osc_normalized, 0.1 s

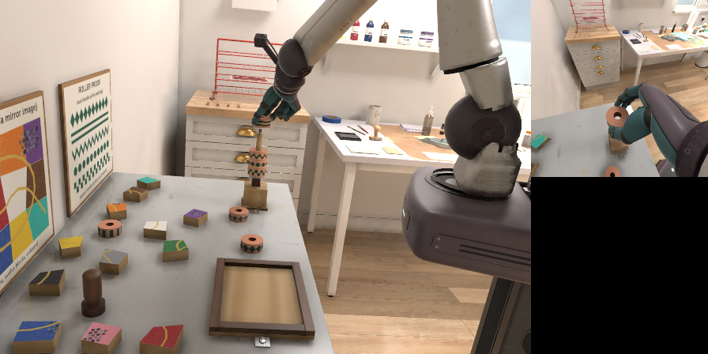R 522 -228 239, 56 -11 -82, -19 -98 0, 39, tips 15 19 124, 24 73 125, 7 75 125, -10 43 56, -22 42 51. Base. Camera 191 792 453, 27 -91 -33, -94 -32 9

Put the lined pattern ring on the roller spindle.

[0.000, -0.001, -0.024, 0.000, 0.000, 0.000, 0.49, 0.000, 0.000, 0.000, 0.000, 0.000, 0.000, 0.000, 0.000, 0.000, 0.000, 0.000, 0.000, 0.000, 0.000, 0.000, 0.000, 0.000, 0.000]
